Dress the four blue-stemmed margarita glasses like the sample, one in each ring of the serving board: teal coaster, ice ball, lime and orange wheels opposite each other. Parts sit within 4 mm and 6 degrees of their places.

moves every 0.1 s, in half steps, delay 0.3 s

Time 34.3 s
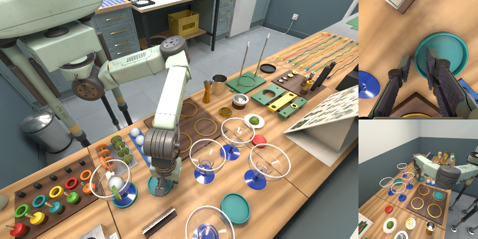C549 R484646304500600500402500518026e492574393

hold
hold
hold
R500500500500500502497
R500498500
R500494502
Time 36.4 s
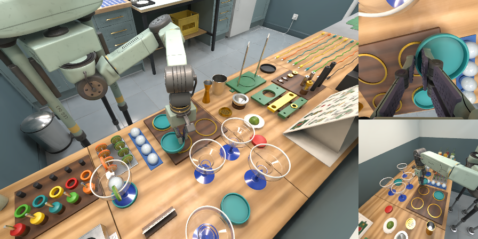C549 R495625338500600500407500463011e479567428

R509544522500490500500
R503530510
hold
hold
hold
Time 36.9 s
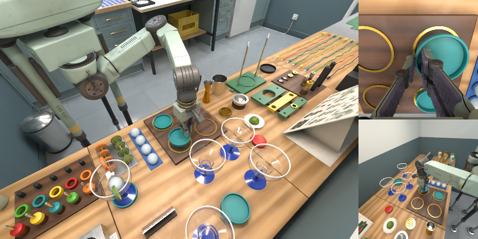C549 R500635353500600500418500443011e473570439

R500510498
R500520496
R500528496
R500528500
R500524500
R502516500
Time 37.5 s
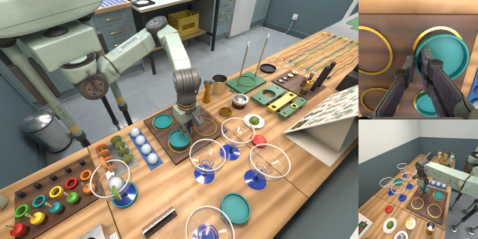C549 R500637353500600500418500443011e474572439

hold
R500502500
hold
hold
R500502500500500500513
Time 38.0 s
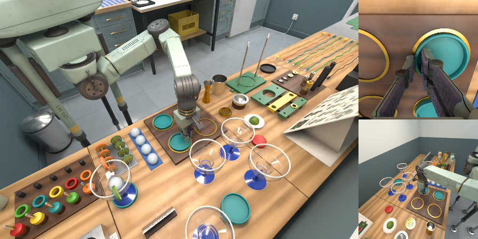C549 R500642352500600500418500443011e475574439

hold
hold
hold
hold
hold
hold
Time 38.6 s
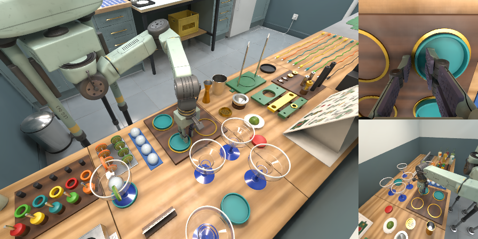C549 R500643352500600500418500443024e475574439

hold
R500476500500500500540
R500450498500498500540
R504420494500498500540
R505404488500496500540
R511394479500494500540
R514396469500490502540e506460462
R524406455500486502540e525484447
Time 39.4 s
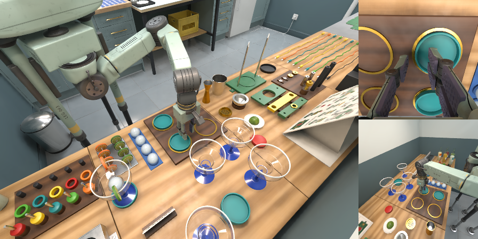C549 R501633352500600500418500442037e474570438

R531418440500480500540e534488430
R538436426500474500500
R544452414500472500500
R547476405502470500500
R549494401502468498500
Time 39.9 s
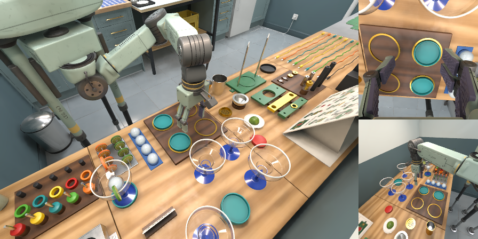C549 R505610344500600500423499436076e477562427

R551508399500468498500
R551516399498468498500
R551520401498466498500
R551524401500466498500
R549534405500468498500
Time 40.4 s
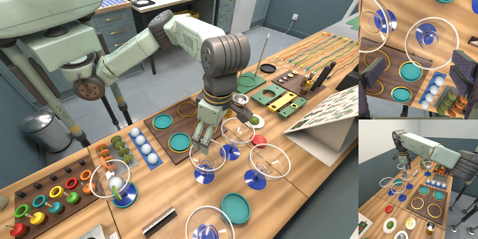C549 R518601319499600501445500416103e485557400

R546548412500472496500
R540568426500476496500
R531586442500480498500
R522604461500486498500
R515606475498492496500
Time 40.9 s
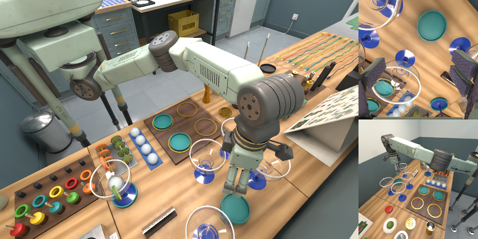C549 R531608294499600500471500404103e487564371

R509592488
R504566496
R500534500500500500500
R500512500
hold
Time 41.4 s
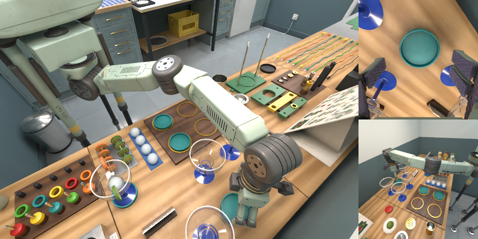C549 R536632284500600500482500402103e489576361

hold
R500510500
R500520498
R500530498
R500532498
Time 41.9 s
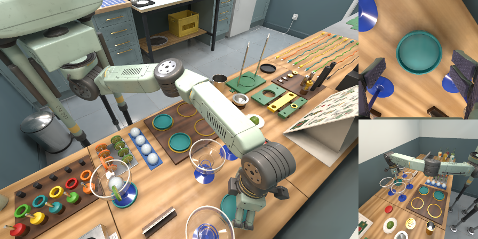C549 R536637284500600500482500402103e489578361

R500526500
R500520500
R500512500
hold
hold
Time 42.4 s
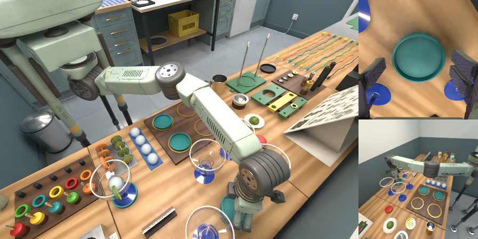C549 R536643284500600500482500402103e490581361

hold
R500498500500500500481
hold
hold
hold
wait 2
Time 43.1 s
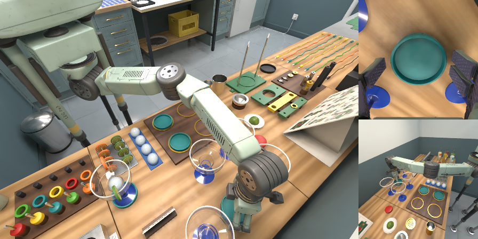C549 R536645284500600500482500402103e490582362

hold
hold
R500500500500500500495
R500498500
R500486500
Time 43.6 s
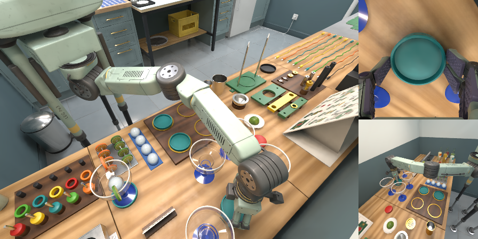C549 R536644284500600500482500402087e490582362

R500462500
R498432500
R498404502
R499390510500496500500
R499384518500494500500
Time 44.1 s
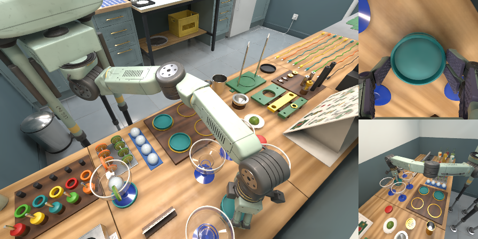C549 R536641284500600500482500402087e490580361

R496392534500490500500
R493398552500486500500
R488420573500482500500
R484446589502476502500
R483472605502472502500
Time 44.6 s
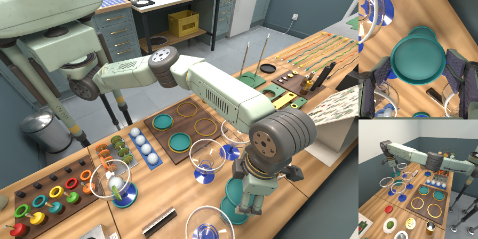C549 R536614288500600499486500401087e486567363

R482486613500470502500
R482496617500468502500e498498622
R482498617500468502500e492506619
R484500615500470502500e482500609
R480498615502470502500e477504603
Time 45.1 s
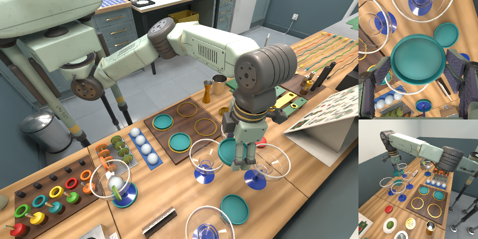C549 R531601311501600500508500400087e485557388

R480498615502468502500e477518601
R482504615500468502500
R485520605500472504500
R485542595500474502500
R488570577500478502500
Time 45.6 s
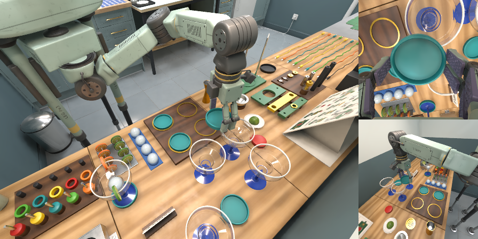C549 R526600339501600500533500406087e480558418

R491592559500484502500
R496608540502490502500
R497612522500494500500
R499604510
R498584504
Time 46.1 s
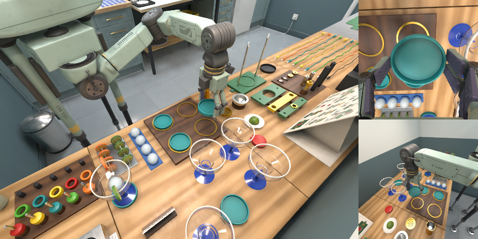C549 R522610363500600500554500416087e471564438

R500552500
R500524500
hold
hold
R500498500
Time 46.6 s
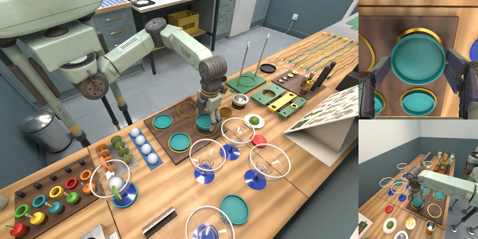C549 R522637367500600500557500418087e472574443

hold
R500500500
R498508498
R498518498
R498526498
R498528498
R500522500
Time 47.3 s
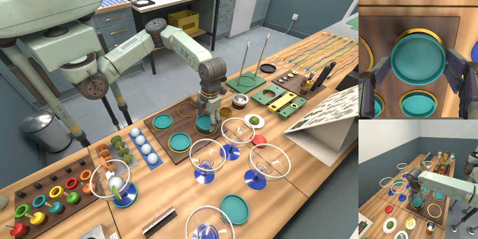C549 R521638367500600500557500418087e472575443

R500514500
R500508500
hold
hold
R500502500500500500516
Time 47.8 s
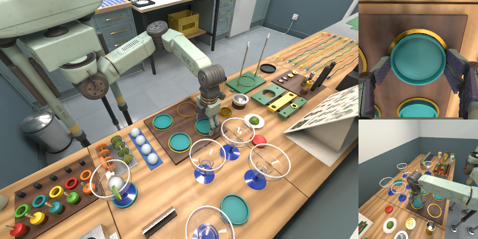C549 R521644367500600500557500418087e472577443

hold
hold
hold
hold
hold
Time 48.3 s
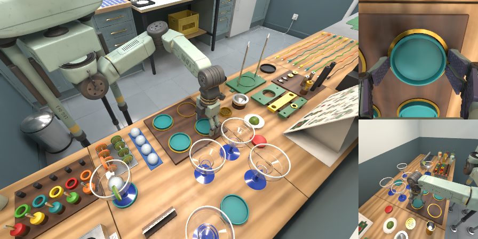C549 R521644367500600500557500418094e473577443

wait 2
R500476500
R500448500e496482498
R500416500
R500400496
R501392490502502500500
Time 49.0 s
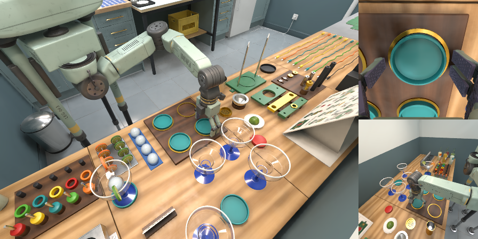C549 R521644367500600500557500418103e472577443

R503390480502506500500
R506398466500510500500
R509406449500514502500
R512430429500518502500
R516450411500524500500
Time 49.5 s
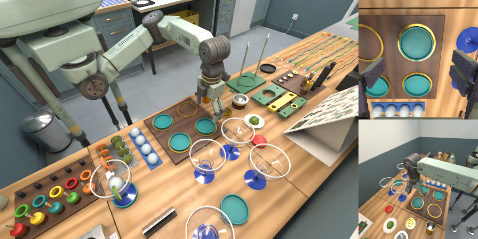C549 R521617365500600500555500417103e471565439

R517478399500528500500
R519496393500528500500
R518504389500530498500
R518506387500530498500
R518508391500530498500
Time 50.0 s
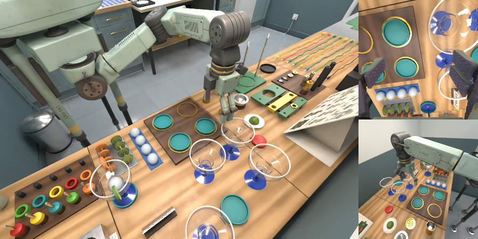C549 R525601348500600500542500409103e479559421

R518512391498530498500
R520522389498530498500
R519534395500528498500
R519550399500528498500
R517564407498526498500
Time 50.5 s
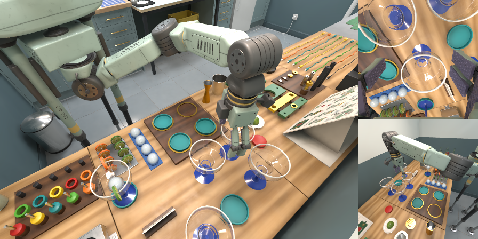C549 R530602317499600500513500401103e487561393

R514578423498520498500
R513592439500516498500
R510604455500512498500
R506606470498508498500
R505590486498504498500
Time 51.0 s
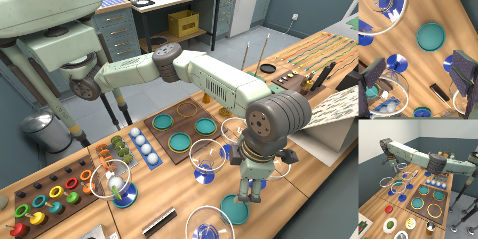C549 R535615292499600500490500401103e489570367

R502568494
R502536500
hold
hold
R498498500500502500500
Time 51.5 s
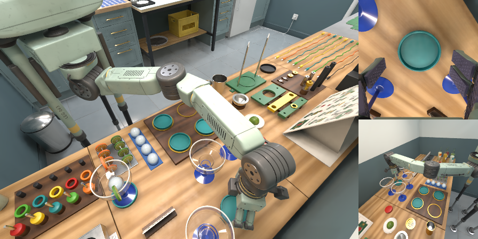C549 R536638284500600500483500401103e490582362

hold
R500500500
R500502500
R500510498
R500518496
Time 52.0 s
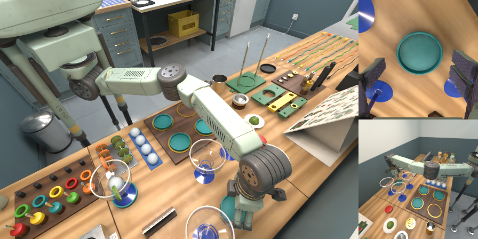C549 R536640284500600500482500402103e490583362

R500528496
R500532498
R500528500
R500520500
hold
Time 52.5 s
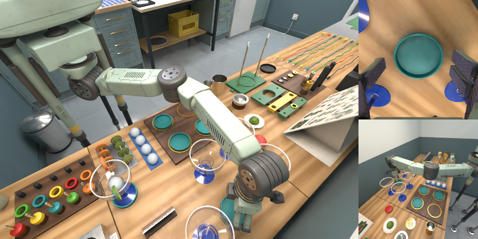C549 R536645284500600500482500402103e490585362

R500504500
hold
hold
R500500500500500500481
hold
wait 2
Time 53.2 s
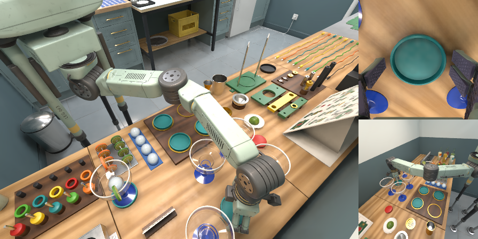C549 R536648284500600500482500402103e491587362

hold
R500500500500500500495
hold
R500498500
R500484500
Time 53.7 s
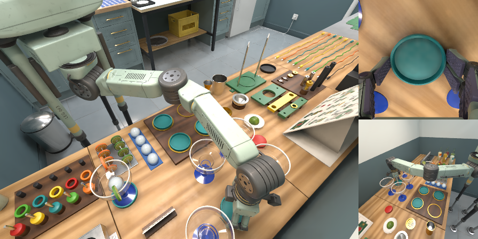C549 R536648284500600500482500402087e491587362

R500462500
R500432500
R500404500
R498388504
R497384512
R493388522
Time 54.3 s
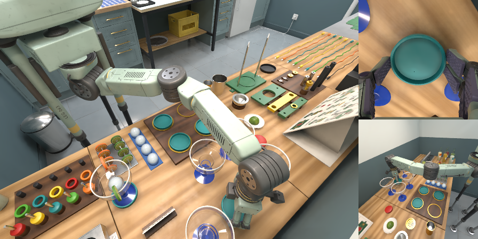C549 R536641284500600500482500402087e490583362

R490390537500502500500
R483406555500504502500
R478430575500506502500
R475458589500506502500
R471484604500506502500e508490620
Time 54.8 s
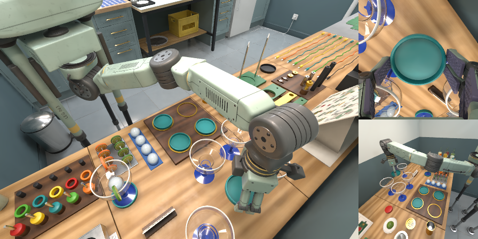C549 R535611288501600500482500402087e487569363

R468502610502506502500e504502624
R468510614502508502500e496504624
R466512614502508502500
R466512612500508502500
R468512614500508502500
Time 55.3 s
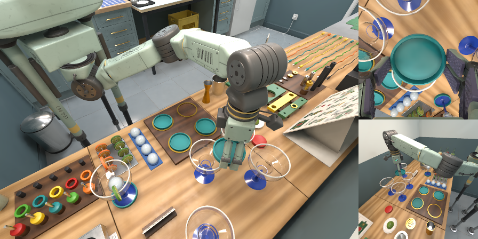C549 R528601312501600499476500403087e488563391

R468512616500508504500
R466512614500506504500
R468512612502506502500
R468514612502508502500
R466518614500508502500
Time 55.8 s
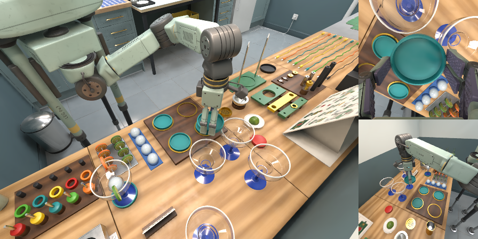C549 R518604341501600499469500405087e481564421

R468526612500508502500e431518592
R470536610500506502500e420508586
R469548604500506502500e422522580
R471562594500506500500e431542570
R478578579502506500500e443552557
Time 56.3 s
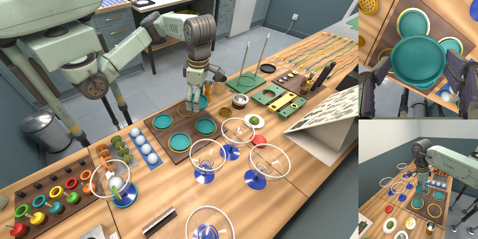C549 R509608370500600500463500407087e466569447

R483592563
R488592543500502502500
R493578520500502500500
R496552508
R498524502
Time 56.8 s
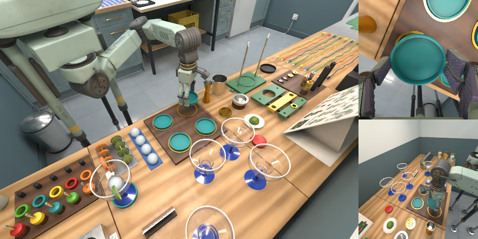C549 R503623392500600500458500409087e448579464

hold
hold
R500508500
R500518500
R500526498
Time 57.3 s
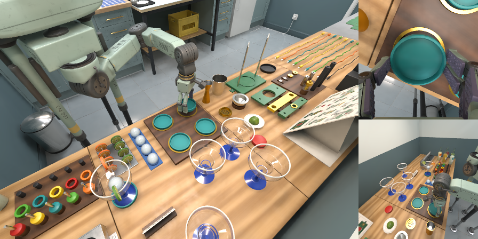C549 R501637396500600500458500409087e446585466

R500526498
R500522500
R500516502
hold
hold
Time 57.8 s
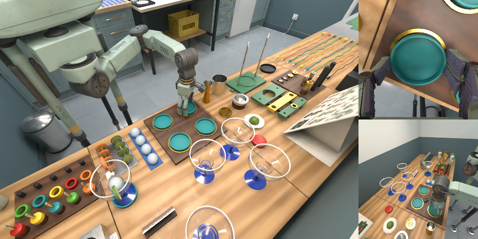C549 R501643396500600500458500409087e446587467

hold
R500500500500500500516
hold
hold
hold
hold
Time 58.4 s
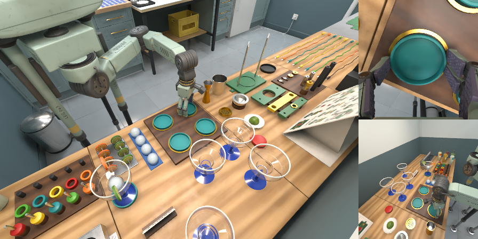C549 R501644396500600500458500409088e446588467

hold
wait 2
R502478496500500500517
R507454490
R519432473
R532422454
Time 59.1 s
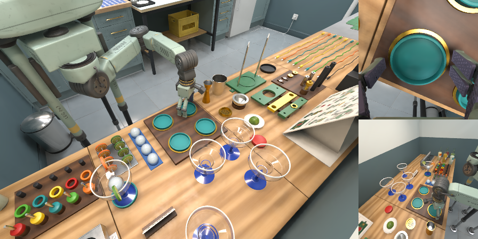C549 R501644396500600500458500409103e446588467

R543424438
R548432429
R552442423
R556446419
R556454419
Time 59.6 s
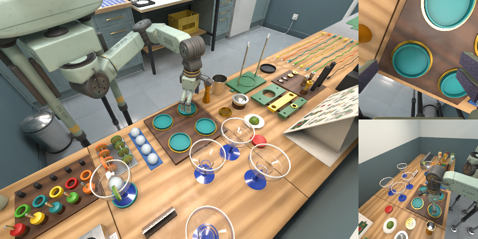C549 R508627387500600500458500409120e455579459

R558456417
R558460417
R560464415
R560468415
R560474415
